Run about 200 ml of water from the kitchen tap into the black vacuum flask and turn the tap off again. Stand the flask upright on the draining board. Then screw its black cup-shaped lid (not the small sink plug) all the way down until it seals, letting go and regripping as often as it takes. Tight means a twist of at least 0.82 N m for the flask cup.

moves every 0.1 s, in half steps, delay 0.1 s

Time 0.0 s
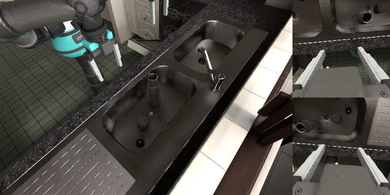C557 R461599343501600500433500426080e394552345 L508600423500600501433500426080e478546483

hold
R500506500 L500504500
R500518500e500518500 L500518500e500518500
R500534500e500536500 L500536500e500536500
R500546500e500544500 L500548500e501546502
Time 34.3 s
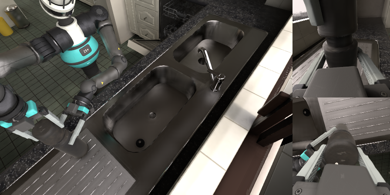C557 R409618295500600500415500447073e358582332 L408637292469515406405500531071e451650408

R500510500
R500512500
R500512500
R500512500
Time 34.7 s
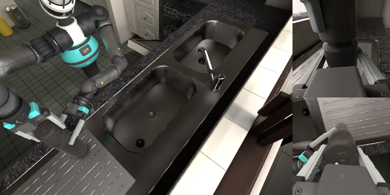C557 R410620295500600500415500447073e357582332 L408637292469515406405500531071e451650408

R500510500
R502510499
R502500499 L500500500
hold
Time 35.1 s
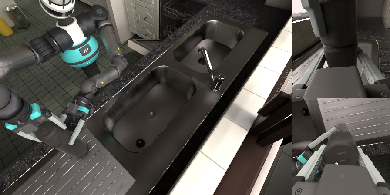C557 R409621295500600500415500447073e356583331 L408637292469515406405500531071e451650408

hold
L500500500
hold
hold
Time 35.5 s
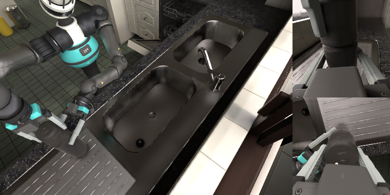C557 R409621295500600500415500447073e357583331 L408637292469515406405500531071e451650408

R500500500500502500500
R500502500500532500500
R502502499500568500500
R502504499500588500500
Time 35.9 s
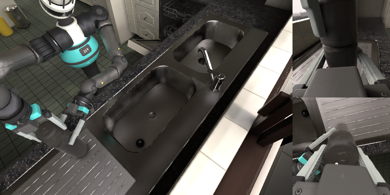C557 R409621295500600500411500455073e357583331 L408637292469515406405500531071e451650408

R500504500498592501500
R499504498498592501500
R499504498498592501500
R499504498498594501500
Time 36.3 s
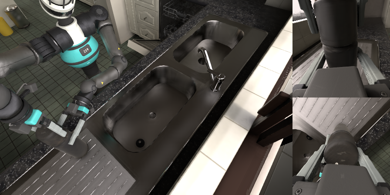C557 R410621295501600500402501521073e356582332 L408637292469515406405500531071e451650408

R497504499499594503500
R496504498499592503500
R497504499499592503500
R496504501499594503500
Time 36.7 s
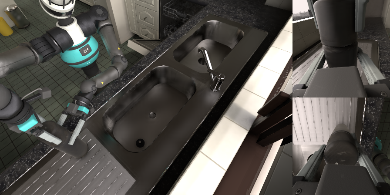C557 R410622295501600500445501584073e356582332 L408637292469515406405500532071e451650408

R496504501499592503500
R496504501499592503500
R496504501502592503500
R494504502502592503500
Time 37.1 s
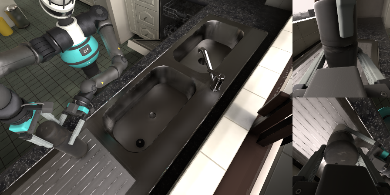C557 R410622294501600499512501599073e356581332 L408637293469515406405501532071e451650408

R495504503502592503500
R495504503502592503500
R496504505502592503500
R496504505502592503500
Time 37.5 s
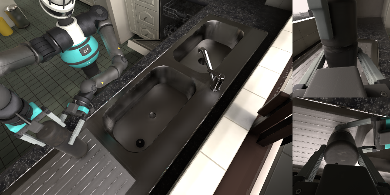C557 R410622294501600499566500575073e356581332 L408637293469515406405501532071e451650408

R496504505504592502500
R498506504504592502500
R499504506504592502500
R499504506504592502500
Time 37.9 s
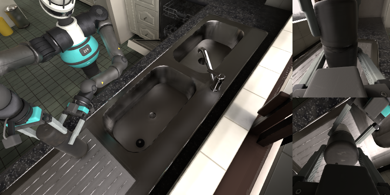C557 R410622294501600498599500515073e356580333 L408637293469515406405500532071e451650408

R499504506503592501500
R499504506503592501500
R499504506503592501500
R501504504503592501500
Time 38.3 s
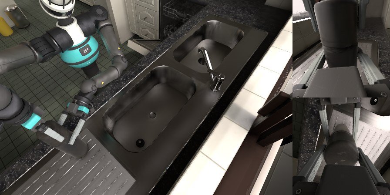C557 R409622294500600498585499448073e356579333 L408637293469515406405500532071e451650408

R501504504503592501500
R502504503503592501500
R502504503502592499500
R502504503502590499500
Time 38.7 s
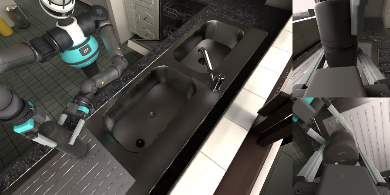C557 R409622294499600499532499405073e357579334 L408637293469515406405500531071e451650408

R502504503502568499500
R502504503502532499500
hold
hold
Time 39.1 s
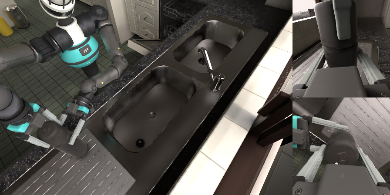C557 R409622295500600499484499401073e356578334 L408637293469515406405500531071e451650408

R503504501502498499510
hold
hold
R498500501502500499500
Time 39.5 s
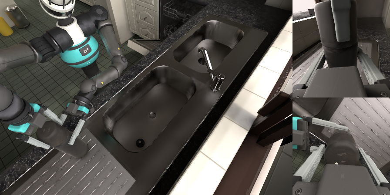C557 R410623295500600500484500401080e357578334 L408637292469515406405500531071e451650408

R498500501502492499500
R500500500500458500500
R500500500500424500500
R500500500500410500500
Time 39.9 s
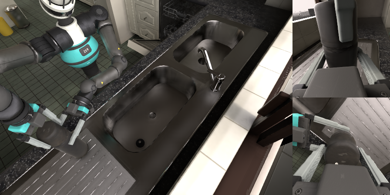C557 R409623295500600500497500400080e356578334 L408637292469515406405500531071e451650408

R500500500500408500500
R500500500500406500500
R500500500502408499500
R500500500502414499460
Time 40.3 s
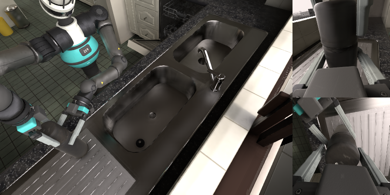C557 R409623295500600500562500422080e356581333 L408637292469515406405500531071e451650408

R500500500500444500460
R500500500500478500460
R498502501500496500490
R498502501500500500490
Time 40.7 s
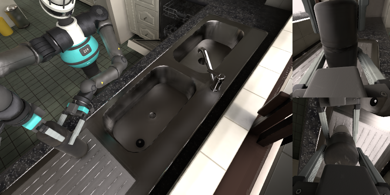C557 R410623295500600500589500455072e356582332 L408637292469515406405500531071e451650408

R498504501501500502490
hold
hold
R498504501500506500500
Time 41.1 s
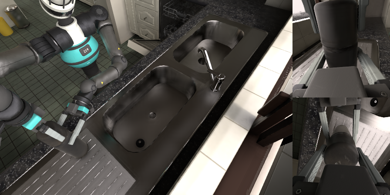C557 R410623295500600500589500455072e356582332 L408637292469515406405500531071e451650408

R498506501500536500500
R498506501501572502500
R500504500501582502500
R498504501501576502500
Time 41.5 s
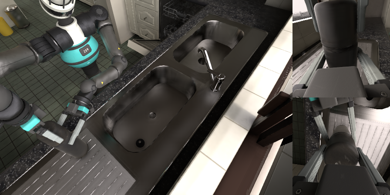C557 R410623295500600500575500433072e356582332 L408637293469515406405500532071e451650408

R498504501501564502500
R498504501501556502500
R498504501501548502500
R498504501501542502500
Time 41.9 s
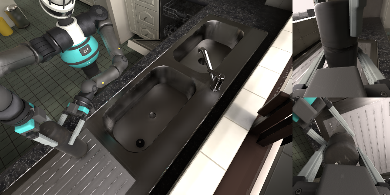C557 R410623295501600500534500406072e356581332 L408637293467515407406500534071e453649408

R498504501501532502500
R497504499
R497504499501514502500
hold
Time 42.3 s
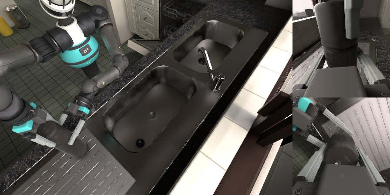C557 R410623295501600500523500403071e356581332 L408637293466515407406500535071e453648408

R497504499502512503510
hold
hold
R500500500500506500500
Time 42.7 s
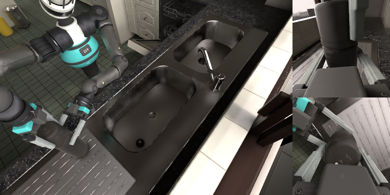C557 R410623295500600501520500402080e356581332 L409637292469515406405500532071e451650408

hold
hold
L497500499500500500510
R500488500
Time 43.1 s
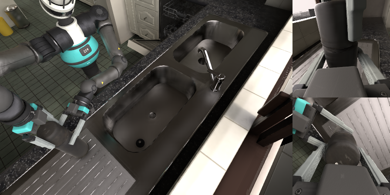C557 R410623295500600501518500402080e356581332 L409637292469515406405500531071e451650408

R500468500
R500448500
R500438500
R498444511
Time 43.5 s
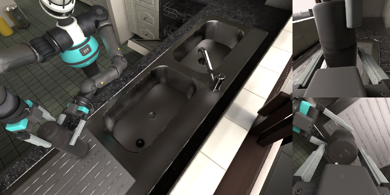C557 R409615295500600501517501402080e360577334 L408637292469515406405500531080e451650408

R490458528
R480474546 L502500511
R476488559 L509498528
R478496558 L515496541
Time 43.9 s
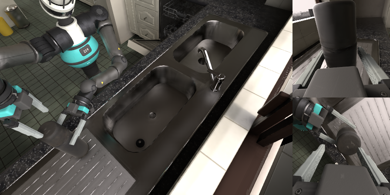C557 R407607302500600500517500402080e353575336 L409637294469515406405500531080e452652410

R484498544 L518496546
R490500525 L520494552
R497500509 L523488561
R499500503 L525486567
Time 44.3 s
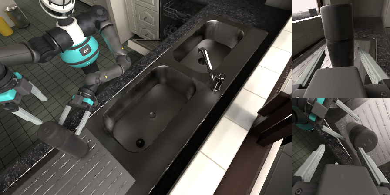C557 R403607310500600500517500401080e348576336 L412636303470515406405500531080e457655415

L525484567
L520486556
L515490541
L508496523
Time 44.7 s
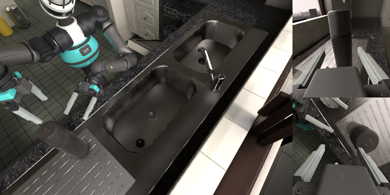C557 R403607310500600500517500401080e348576336 L417633317470515406405500531080e464659424

L504498509
hold
hold
hold
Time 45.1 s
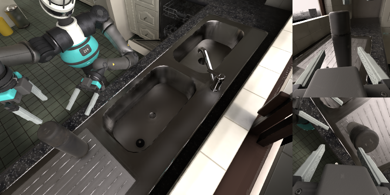C557 R403607310500600501517501401080e348576336 L419632321469515406405500531080e465659426

hold
hold
hold
hold
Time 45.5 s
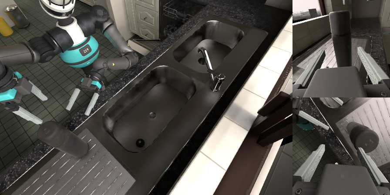C557 R403607310500600501517500402080e348576336 L419632321470515406405500531080e465659426

hold
hold
hold
hold
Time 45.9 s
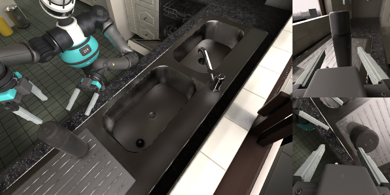C557 R403607310500600501517500402080e348576336 L419632321470515406405500531080e465659426

hold
hold
hold
hold
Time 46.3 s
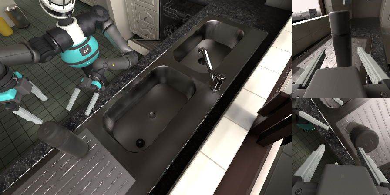C557 R403607310500600501517500402080e348576336 L419632321470515406405500531080e465659426

done
